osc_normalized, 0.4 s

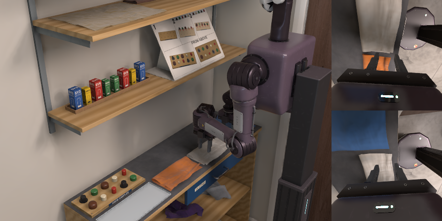R 346 -158 905, 0 0 -100, -100 0 0, 44. L 352 49 905, 0 0 -100, -100 1 0, 44. Base. Camera -588 1445 1966, 58 -68 -45, -76 -64 -1

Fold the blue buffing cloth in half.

[-0.003, 0.023, 0.005, -0.006, -0.001, 0.000, 0.20, -0.001, 0.023, 0.001, -0.006, -0.001, 0.000, 0.20, 0.021, -0.104, -0.050]
